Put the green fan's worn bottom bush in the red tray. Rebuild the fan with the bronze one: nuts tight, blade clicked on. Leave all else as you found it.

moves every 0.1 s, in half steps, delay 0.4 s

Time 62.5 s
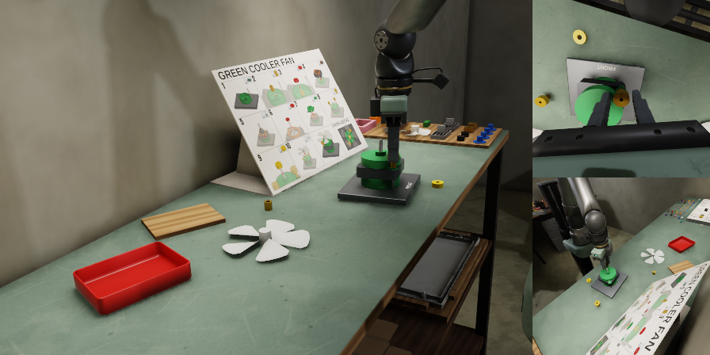C519 R560581500500600500466500406033e598462443

hold
R500500500500500500467
hold
hold
hold
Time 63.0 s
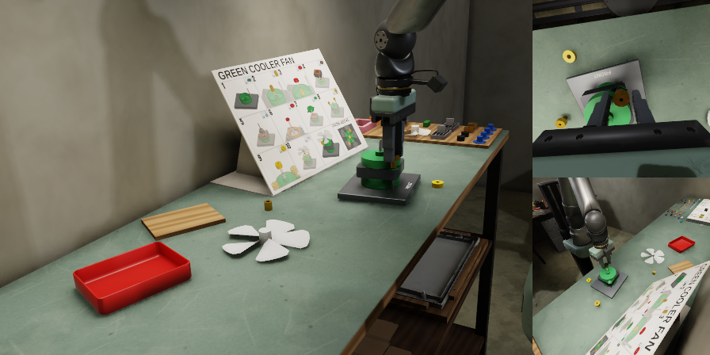C519 R560581500500600500441500419033e598463443

R500500500500492500500
R500500500500454500500
R500500500500414500500
R500500500500396500500
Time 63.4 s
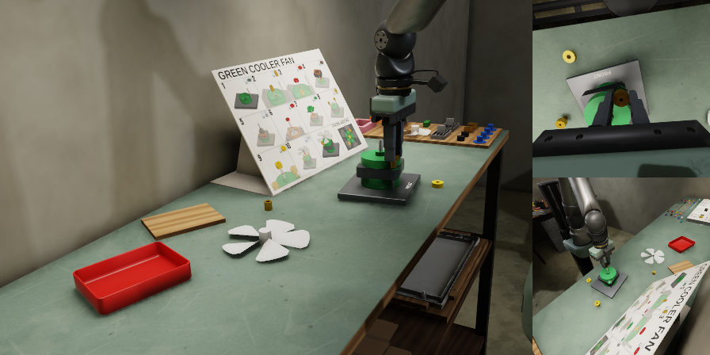C519 R560581500500600500441500419023e598463443

R500500500500392500500
R500500500500392500500
R500500500500394500500
R500500500500394500500
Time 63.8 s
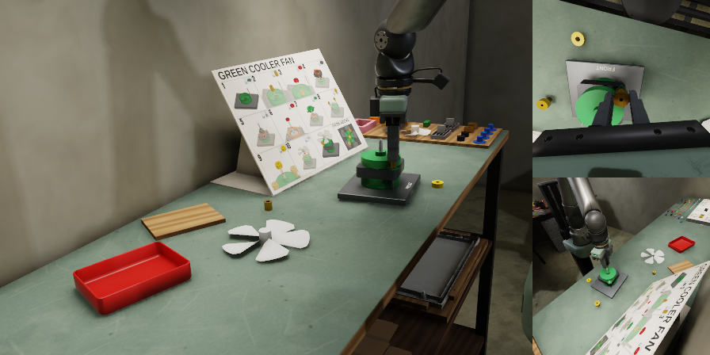C519 R560581500500600500482500402023e598462443

R500500500500392500500
R500500500500392500500
R500500500500392500500
R500500500500392500500
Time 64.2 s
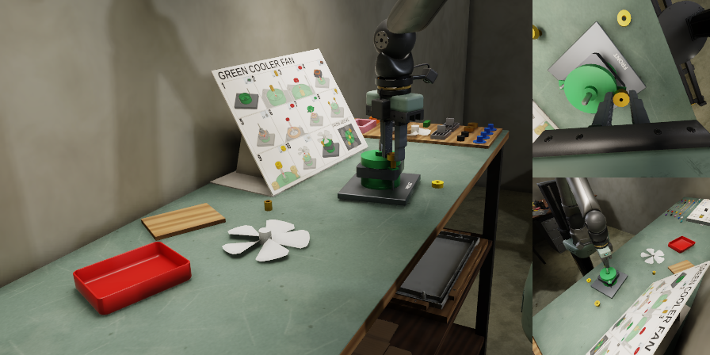C519 R560581500500600500559500419023e601462445

R500500500500392500500
R500500500500394500500
R500500500500394500500
R500500500500392500500e515500514
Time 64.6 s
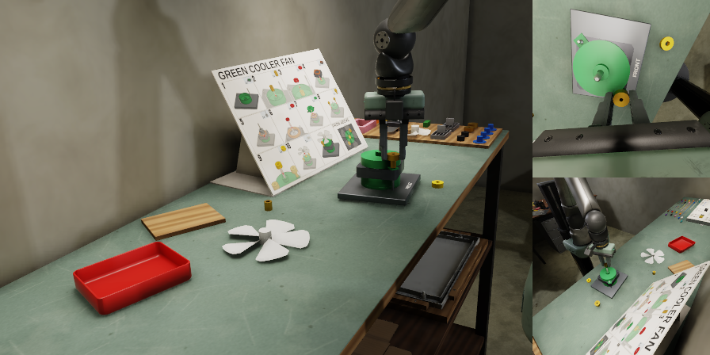C519 R560581500500600500599500489023e602462447

R500500500500392500500
R500500500500392500500
R500500500500392500500
R500500500500394500500
